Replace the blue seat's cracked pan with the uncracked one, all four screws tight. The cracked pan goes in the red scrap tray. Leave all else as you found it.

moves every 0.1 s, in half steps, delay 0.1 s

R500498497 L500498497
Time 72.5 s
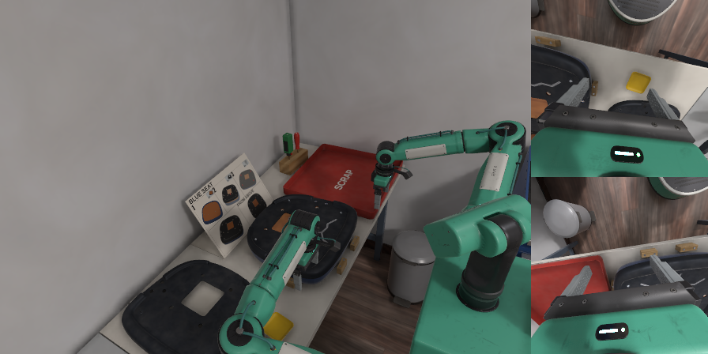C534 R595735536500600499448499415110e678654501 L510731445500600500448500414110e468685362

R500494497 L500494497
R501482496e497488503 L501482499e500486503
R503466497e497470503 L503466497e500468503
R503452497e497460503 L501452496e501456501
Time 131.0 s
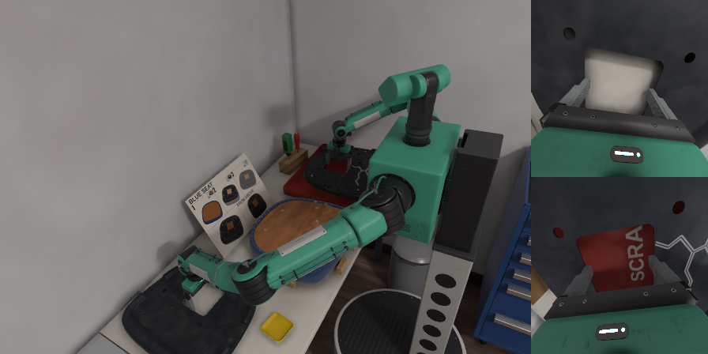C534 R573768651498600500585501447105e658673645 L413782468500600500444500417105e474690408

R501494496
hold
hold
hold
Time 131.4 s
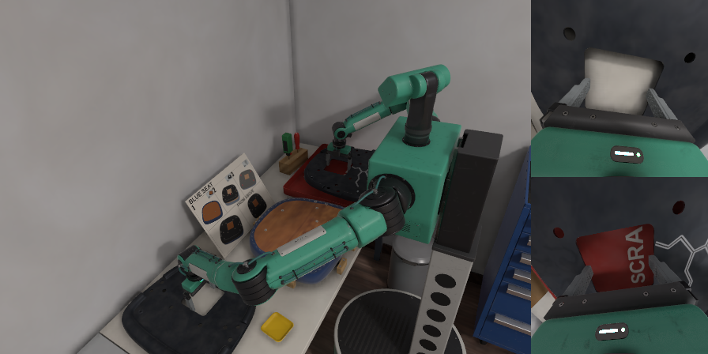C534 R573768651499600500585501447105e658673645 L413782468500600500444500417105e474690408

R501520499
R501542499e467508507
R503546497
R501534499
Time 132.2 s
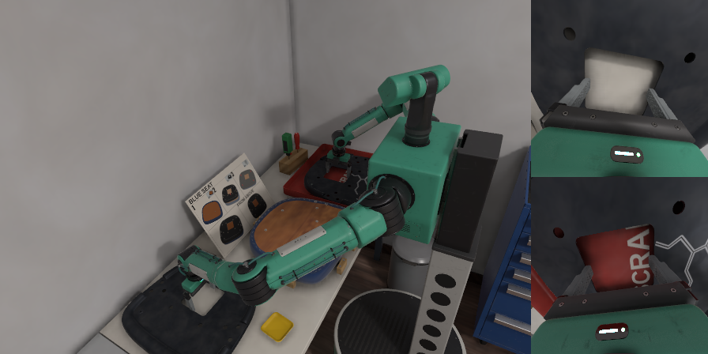C534 R573781651499600500585501447105e652676646 L412782468500600500444500417105e474690408

hold
hold
R504504499500500500490 L501464499
R503502500500500500490 L501430499
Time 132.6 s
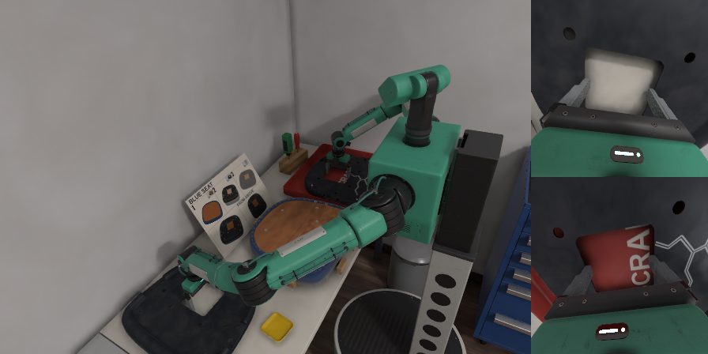C534 R573781651500600500585500447105e652676647 L413781468500600500444500417105e474690408

R504502499500500500490 L501410499e501464482
R501498499501500501493 L504412499e499462487
R501498499 L507412501500498503500e500466486
R504494499500500500460 L520420506499494501500e503470483
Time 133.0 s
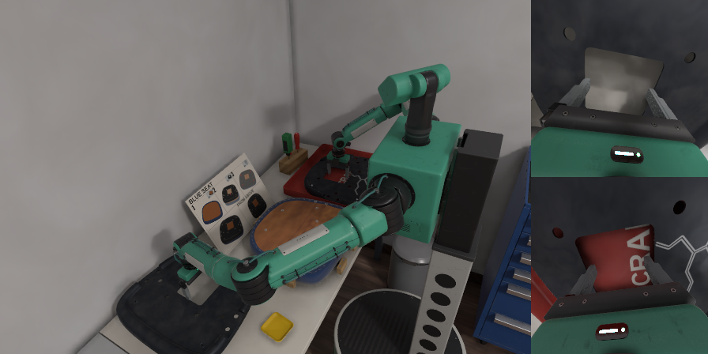C534 R573782651500600500585500447088e651676647 L413762468500600501444501417105e475682402

R513466501500500500460 L550434518499484501500
R525440506500500500460 L581452532499472501500
R561450513500500500471 L596458542499466501500
R593478520 L598462549499466501500
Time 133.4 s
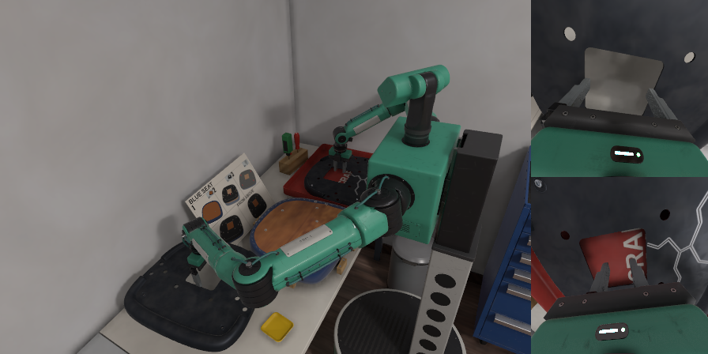C534 R576774652500600500585500447027e657674646 L425752473500600501459501409105e477678398

R609496524 L596470559499466501500
R609500524 L593480565499466499500e487496524
R610500522 L588490568499466499500e480496540
R608500522 L582494571499466499500
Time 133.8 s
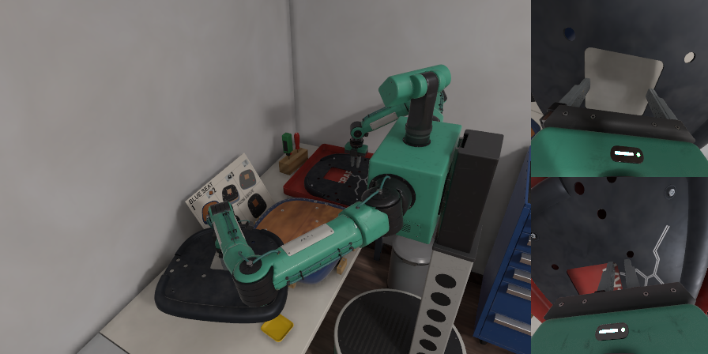C534 R602772657500600500585500447019e681671637 L447747488499600501491501400105e476677400

R610500522 L581496575499466499500
R606500521 L577498576499468499500
R596506520 L572498580497468500500
R578510515 L569496580497466500500
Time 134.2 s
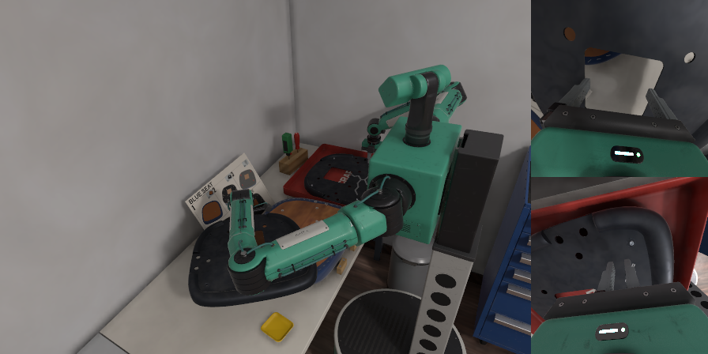C534 R624773662499600500585501447019e695668627 L463746504499600501520501402105e471680412

R547508507499500499500e518502484 L567498583499466499500e478510588
R516502501 L564498583499466499500e480506591
L561496583499468499500
L561496586499468499500
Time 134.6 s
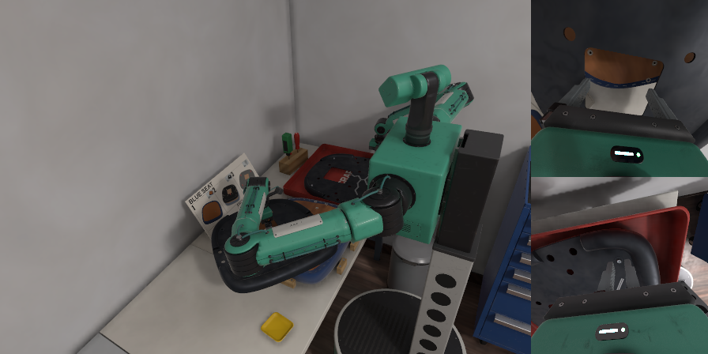C534 R630774663500600500585500447019e698668625 L476747521499600501545501411105e468682426

L558500586499468499500
L558504586499466499500e502516603
L558508586500466497500e509518605
L557510585500466497500e514518602
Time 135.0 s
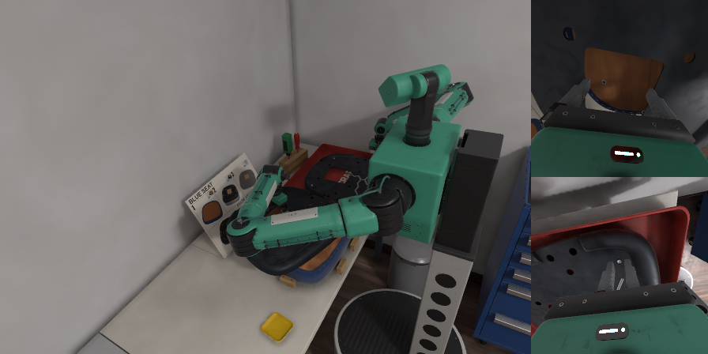C534 R630775663500600500585500447019e698668625 L489748543498600501571502430105e468687453

L555512580499468496500e519518598
L548510568497474497500
L530504541499486499500
hold
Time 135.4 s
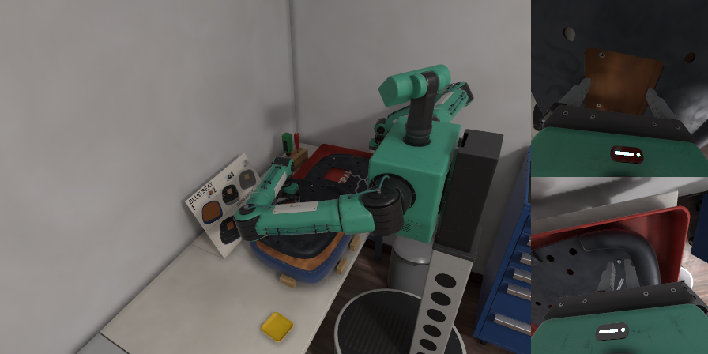C534 R630775663500600500585500447019e698668625 L499751558498600500585502447105e471690469

hold
hold
hold
hold
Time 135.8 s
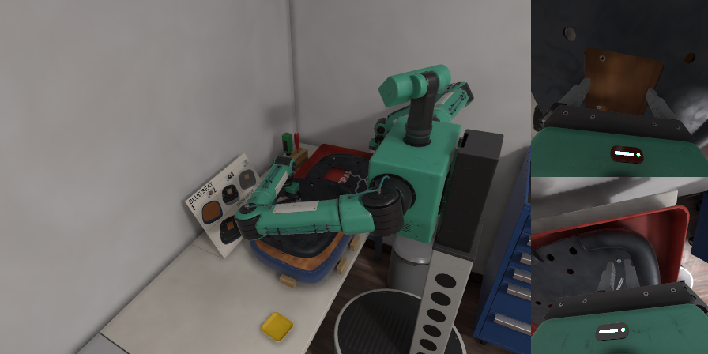C534 R630774663500600500585500447019e698668625 L499751558498600501584502446105e471690469

hold
R500498497
hold
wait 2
R497512494 L508512469
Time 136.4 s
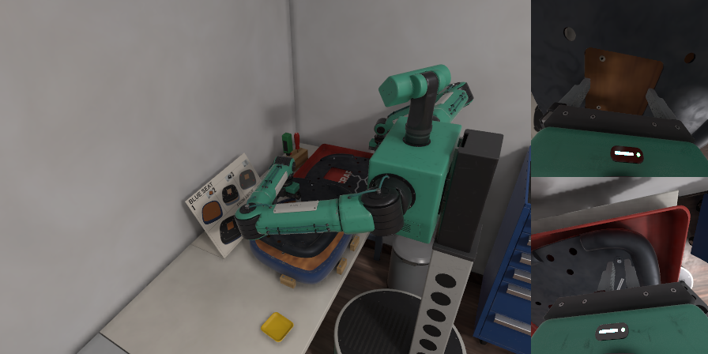C534 R630775663500600500585500447019e698668625 L499751558498600501584502446105e471690469

R496526493 L513528442
R497526492 L511534435
R499518496500500500481 L508532446
R501508499 L506530469
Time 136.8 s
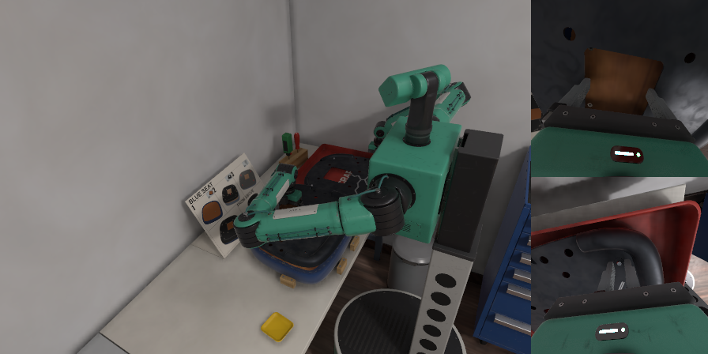C534 R629780662500600500585500447019e695669627 L501758547498600501584502446105e470694459

L504530487
L503524497e503508503
L503518497
L503510497
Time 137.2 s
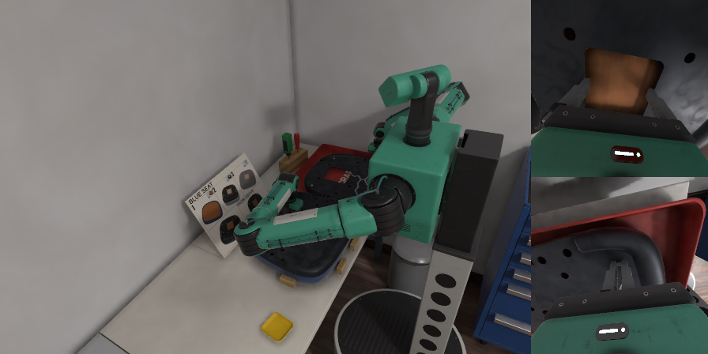C534 R629780662500600500585500447008e695669627 L501765545498600501584502446105e471697458

L503510497
L501506499
hold
hold
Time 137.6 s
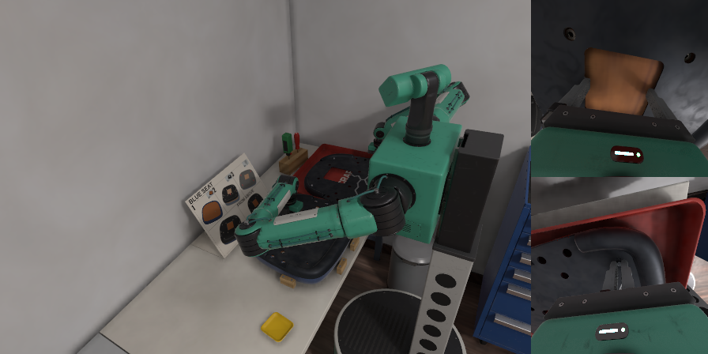C534 R629780662500600500585500447008e694669627 L501766545499600500584500446105e471698458

L500498500501498499500
L500494500
L500496500500498500500
L501498499500498500500
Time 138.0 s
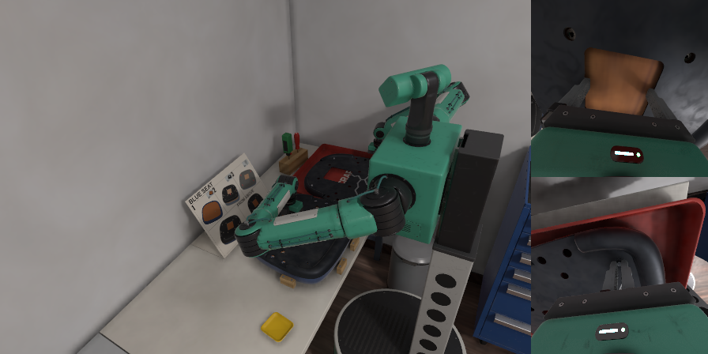C534 R629780662500600500585500447008e694669627 L501766545499600500585501447105e471698458

L501498499
hold
hold
R503492497
R504480499
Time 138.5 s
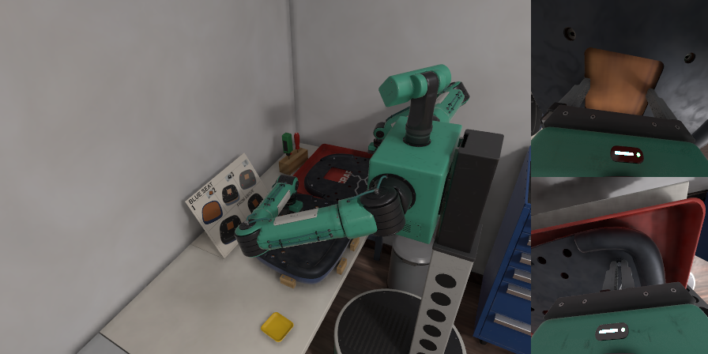C534 R629780662500600499585500447008e695669627 L501766545499600500585501447105e471698458

R501468499
R500458497
R500438497
R500418494e532500473
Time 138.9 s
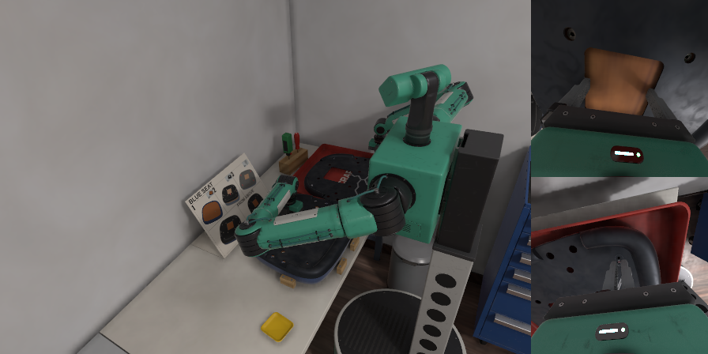C534 R629773662500600500585500447008e697668625 L501766545499600500585501447105e471698458

R489414477e530504473
R476424459
R460450438501500499500
R449476421
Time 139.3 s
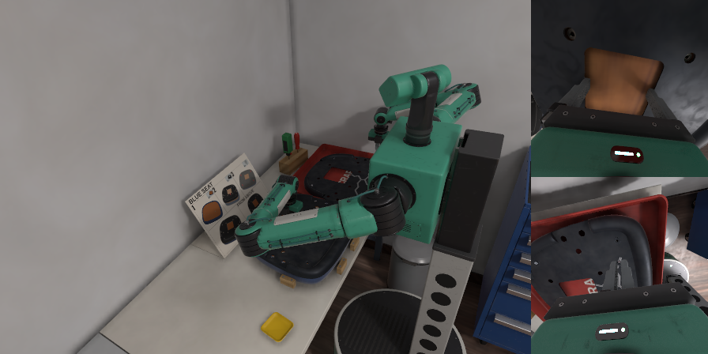C534 R626756657500600500585500447008e704668619 L501766545499600500585501447105e471698458

R442488411
R442492411
R443492410500500503500e472508528
R443490410e462510533
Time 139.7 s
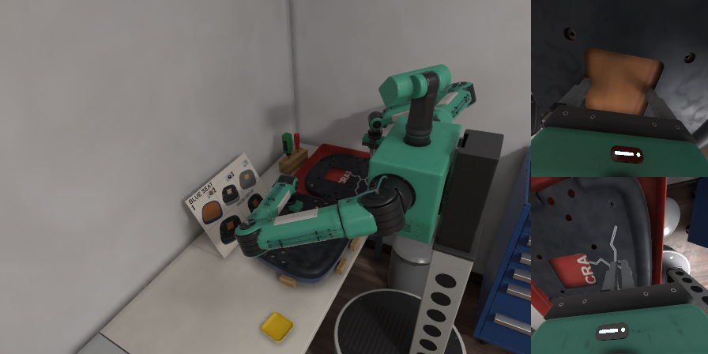C534 R613754638501600500585500447008e700667623 L501766545499600500585501447105e471698458

R442490411e449508537
R442492411500500500500
R443492412
R442490411
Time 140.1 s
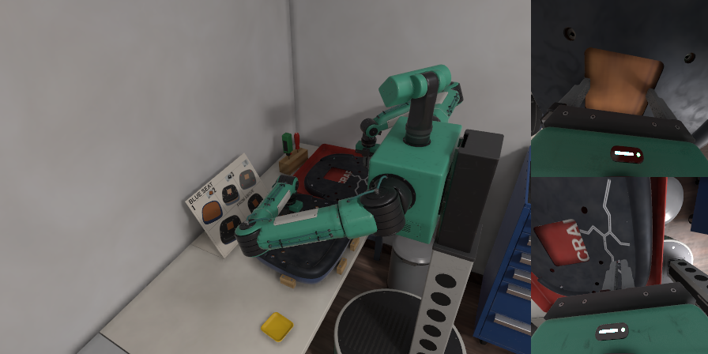C534 R601752619500600500585500447008e690669630 L501766545499600500585501447105e471698458

R443490410
R442490411e393510551
R442490411500500503500e381506546
R443490412
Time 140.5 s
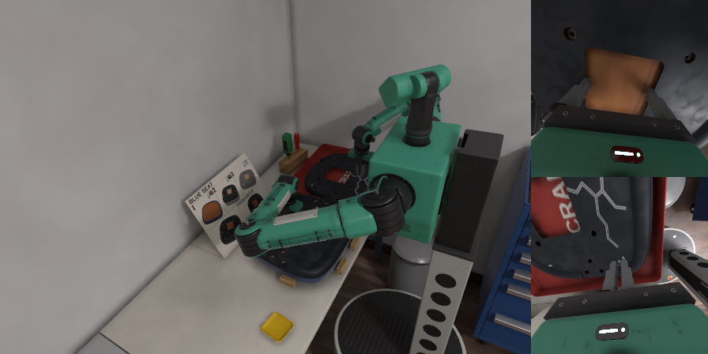C534 R587750598500600500585500447008e664672644 L501766545499600500585501447105e471698458

R450492422
R460494438
R477496460
hold
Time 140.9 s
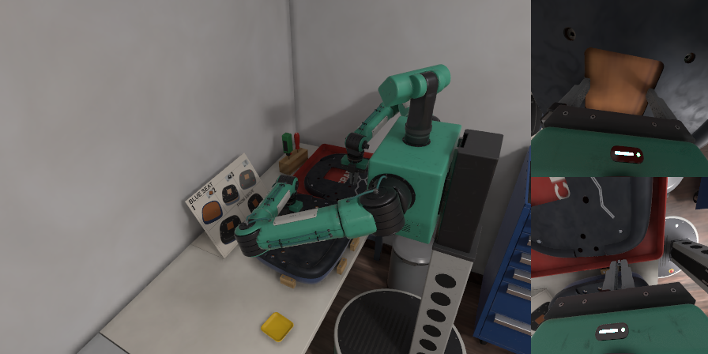C534 R579749585500600500585500447008e646674648 L501766545499600500585500447105e471698458

hold
hold
R483504475
R465510448
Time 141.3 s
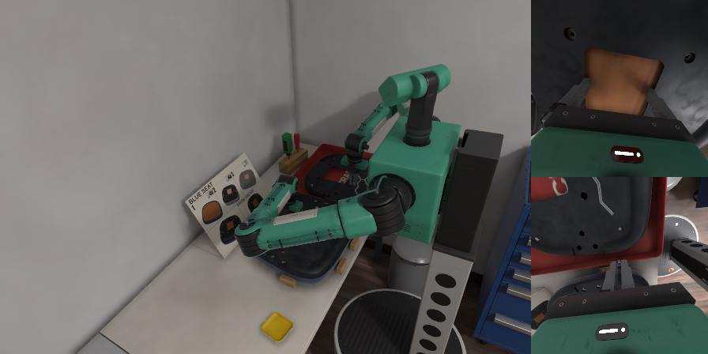C534 R577749583500600500584500447008e640675648 L501766545499600500585501447105e471698458

R453516431
R450518422499500501500e373526486
R450518417e368526476
R450520419
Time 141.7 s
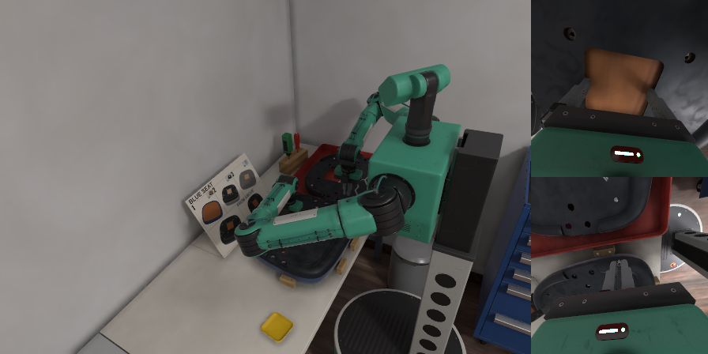C534 R568753570500600500585500447008e620679647 L501766545499600500585501447105e471698458

R457526432
R469530449
R483522472
hold
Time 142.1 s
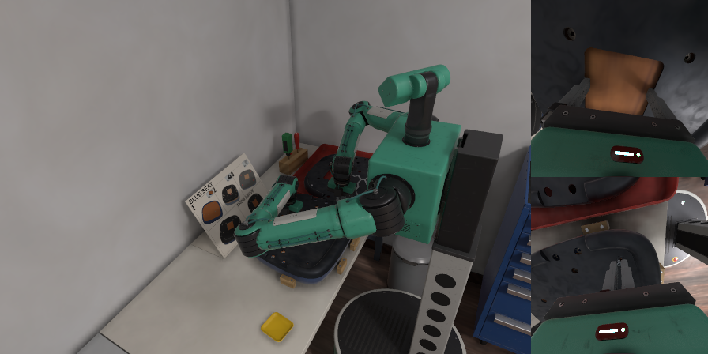C534 R560759557501600500585500447008e596688640 L501766545500600500585501447105e471698458

hold
hold
R503512494
R503526492
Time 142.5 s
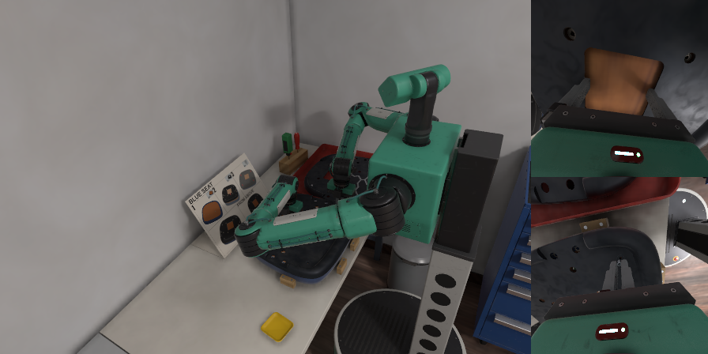C534 R560759557500600500585500447008e596688640 L501766545499600500585501447105e471698458

R501522493
R501510496
R501506499
R501506499
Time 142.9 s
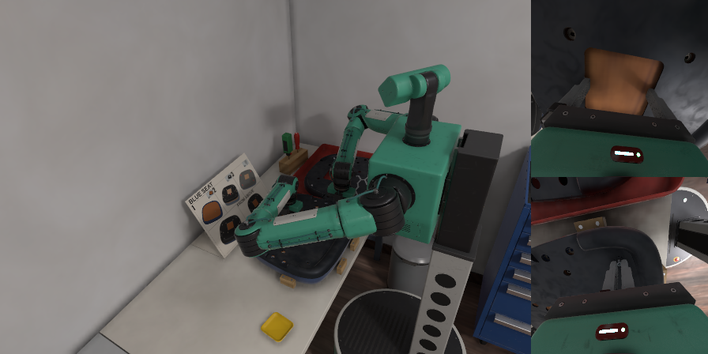C534 R560763556500600500585500447008e596691639 L501766545499600500585501447105e471698458

hold
R501500499
hold
hold
R500502497 L501498499500500500490
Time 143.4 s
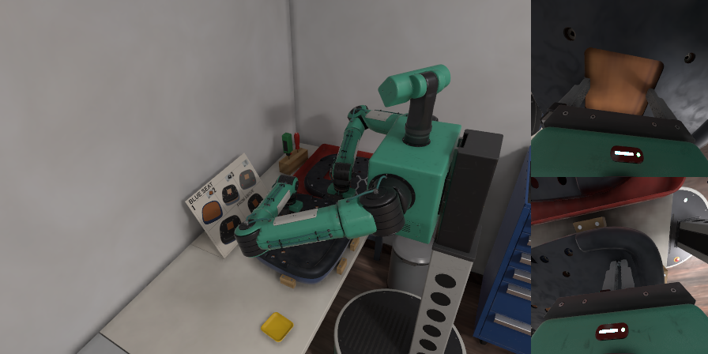C534 R560764556500600500585500447007e596691639 L501766545499600500585501447105e471698458

R500504497 L501498499500500500490
R500506497 L501500499499500499476
R501506499500500500512
hold
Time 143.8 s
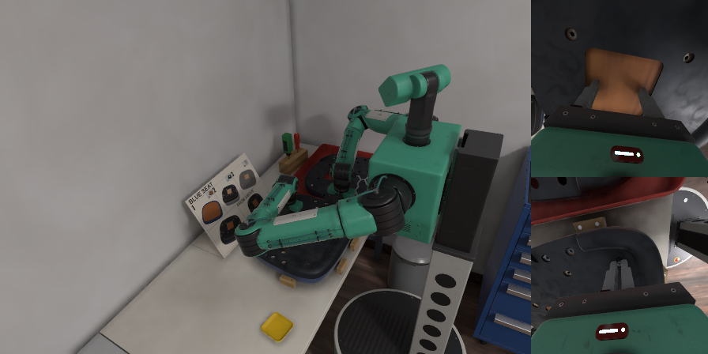C534 R560764556500600500585500447018e596691639 L501766545500600500585500447072e471698459

hold
hold
L500492497
L500460497503502500500
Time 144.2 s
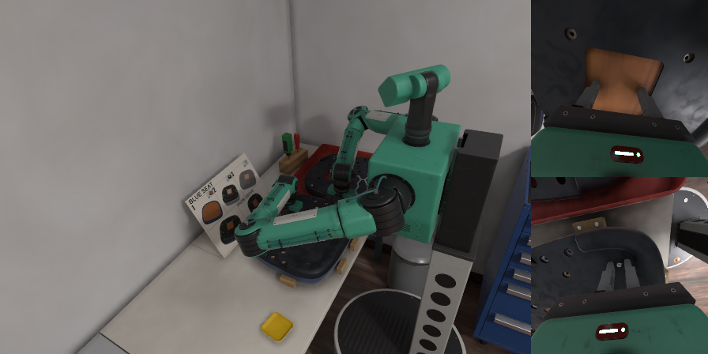C534 R560765556500600500585500447019e596692638 L501766545500600500585500447072e471698458

R500496497 L499430493504508499518
R500484497 L493432482507520496500e486462469
R504470501 L487452470511530494500
R514468517 L484466468514534494500
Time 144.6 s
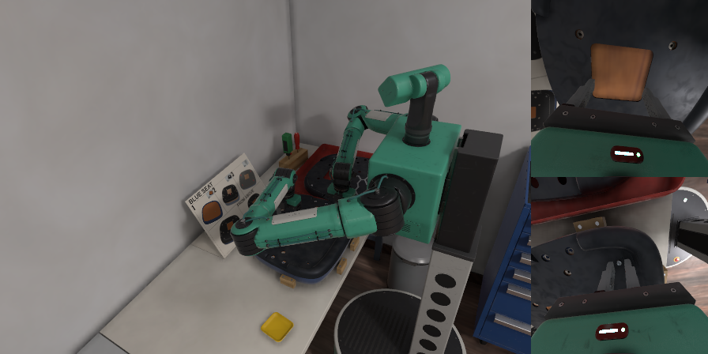C534 R560763556500600500585500447019e596691639 L500754542502600504579501439090e469693455

R527472535 L486474466513536496500
R543484559 L487480468513536496500
R555494578e616464537 L484482468516536496500
R560500585 L484484468517534497500
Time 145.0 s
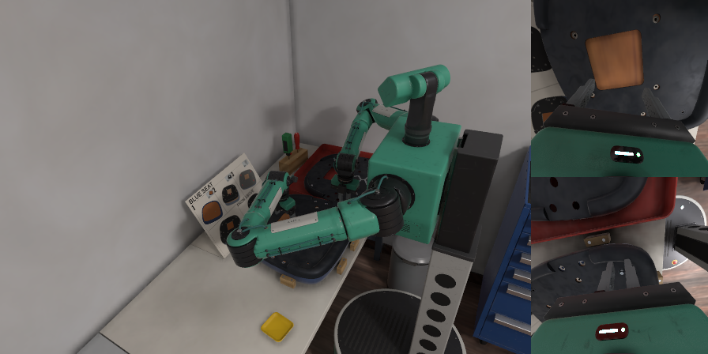C534 R568759568500600500585500447019e614684646 L496749535509599514557507418090e468689437

R560498585 L484484468516534499500
R560498585 L484482468516534499500
R558504583501500499500 L484482468517536500500
R551528571 L486484466517536500500
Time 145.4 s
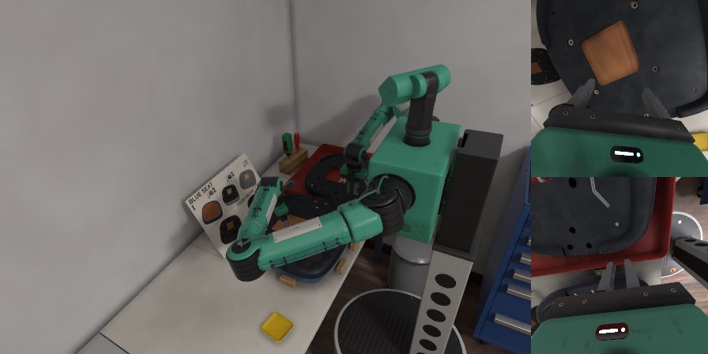C534 R579759584500600499585500447019e638679648 L493745529514596522537516409090e469688427

R538552552 L486484466518534501500
R521568530 L483484466518532501500e514488443
R506570508 L483484466520532503500
R500546500 L482482468520534503500
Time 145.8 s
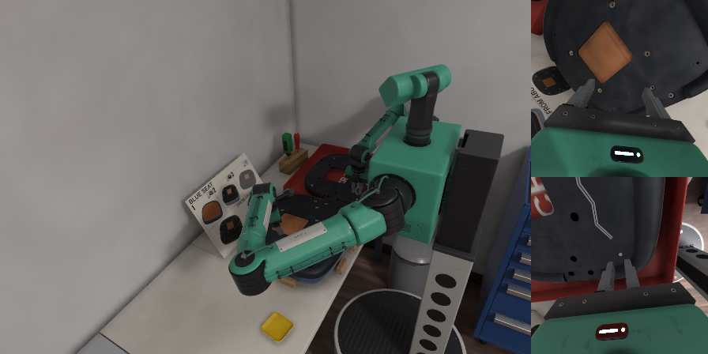C534 R586772593500600500585500447019e653680646 L489742521520592533510531406090e473686410

R500514497 L484482468520534506500
L486482466520532506500
L487482465520532506500
L484482468521530507500
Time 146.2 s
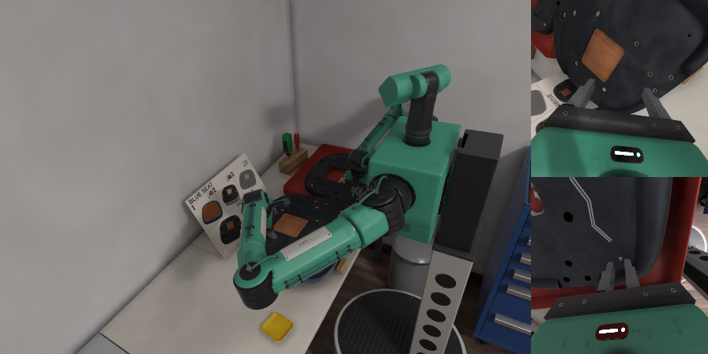C534 R586774593500600500584500446019e652681646 L485738514526588541485545412090e477685399

L484482468523530508500
L484482468523530508500
L484482468523530508500
L484482468524530510500
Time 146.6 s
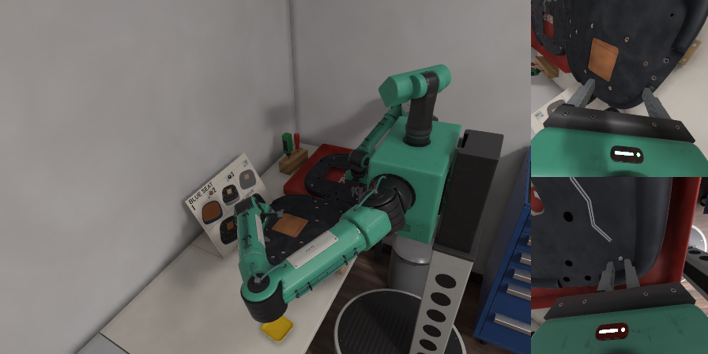C534 R586774593500600500584500446019e652681646 L481734507531582549464557427090e483683389

L484482468524530510500
L486482466524528510500
L486480466525526511500
L486482466524526513500
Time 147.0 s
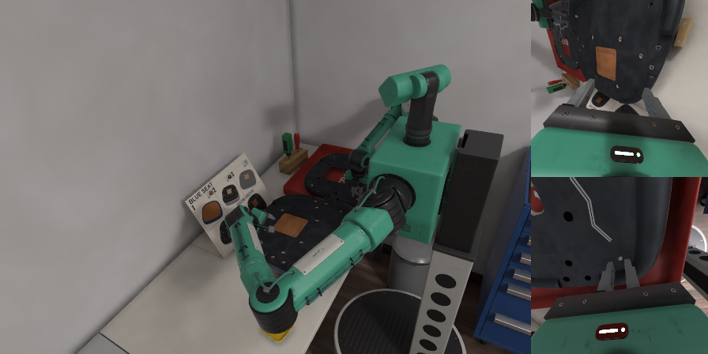C534 R586774593500600500584500446019e652681646 L478730500536574556445566448090e488682381

L484480468525526514500
L484482468525526514500
L484480468527526515500
L486482466527524515500
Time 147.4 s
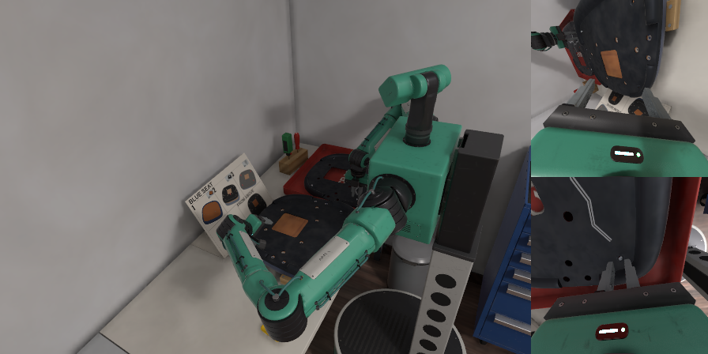C534 R586774593500600500584500446019e652681646 L474727494539568562432567470090e492681377

L486480466527522515500
L484480468527522515500
L484480468527522515500
L486482469528522517500
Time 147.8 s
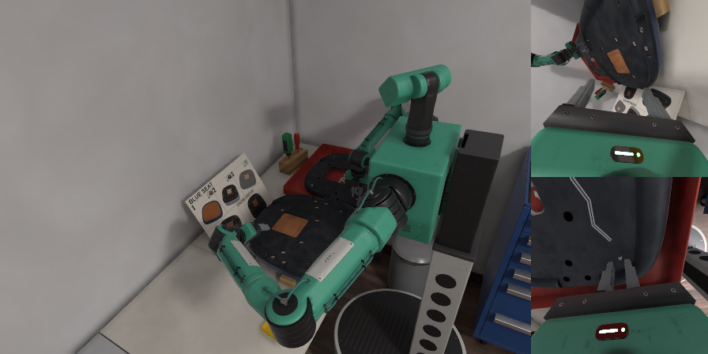C534 R586774593500600500584500446019e652681646 L471723486543559568421562496090e496679372

L486482466528520517500
L484480465530518518500
L486480466530518518500
L484480468530518518500
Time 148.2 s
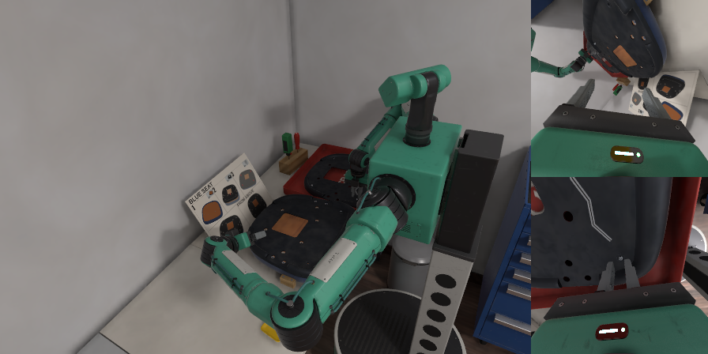C534 R586774593500600500584500446019e652681646 L467718478547548574415547523090e500676368

L484480468530516518500
L484480468528516520500
L486480466530514521500
L486480466531514520500
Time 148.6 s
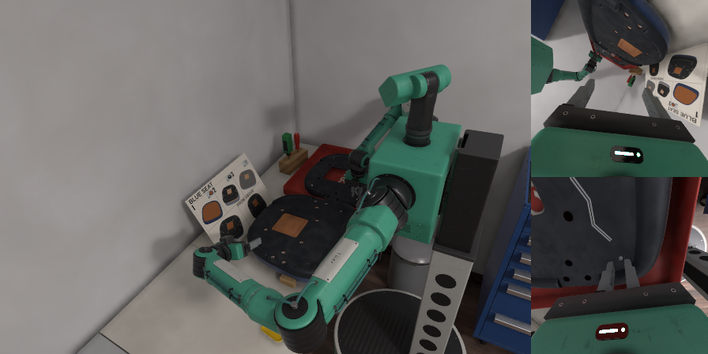C534 R585774593500600500584500446019e652681646 L463714471549538578413527542090e502675366

L486480466531514520500
L484480468530512521500
L486480469528510520500
L491486480518506513500
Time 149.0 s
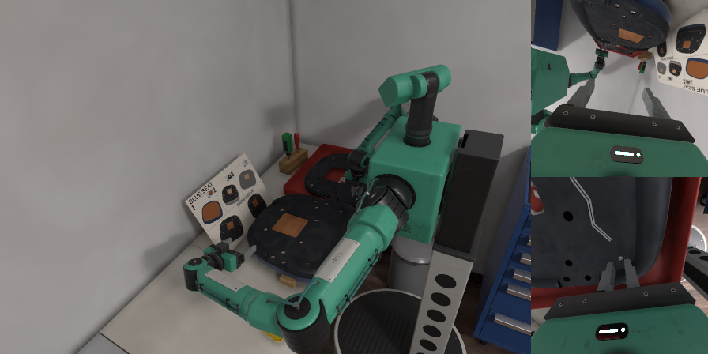C534 R585774593500600500584500446019e652681646 L459711465551529581415506552090e503674365

hold
L503498500
hold
hold
hold
